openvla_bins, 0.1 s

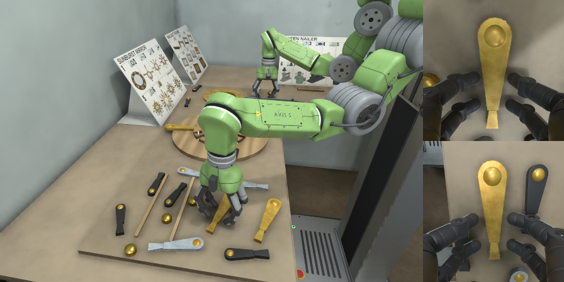R 245 -201 1193, 0 86 52, -99 -6 10, 32, tips 18 -24 146, 18 24 146, -18 24 146, -18 -24 147. L 22 169 620, 0 85 52, 90 23 -38, 31, tips 18 23 147, 18 -23 146, -18 -23 146, -18 23 146. Base. Camera 1304, 0 -85 -52

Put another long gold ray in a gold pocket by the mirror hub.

128 128 128 128 128 128 64 128 128 128 128 128 128 128 128 128 128 128 128 128 128 128 128 128 128 45 128 126 128 128 130 128 128 130 128 128 126 128 128 128 128
